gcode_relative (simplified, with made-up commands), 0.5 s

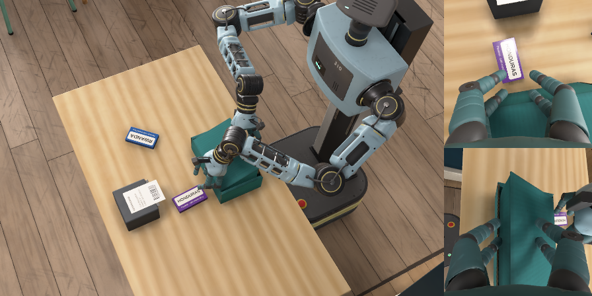R 469 71 111, 33 49 -80, 93 -1 37, 53, tips 19 -34 131, 19 34 131, -19 38 131, -19 -35 132. L 620 100 80, 40 -8 -91, -18 -98 0, 35, tips 18 26 131, 19 -26 131, -19 -26 131, -19 26 131. Base. Camera 947 764 1567, -25 -43 -87, -89 45 4

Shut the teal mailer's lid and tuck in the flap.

T1 G91 G1 X0.0 Y-0.4 Z-0.1 A0.1 B0.6 C-0.2 S53.2
T1 M100 (middle) 0.0 -3.8 -0.2
T1 M100 (ring) 0.0 1.0 -0.2
T2 G91 G1 X0.0 Y0.0 Z0.0 A0.0 B0.0 C0.0 S35.4
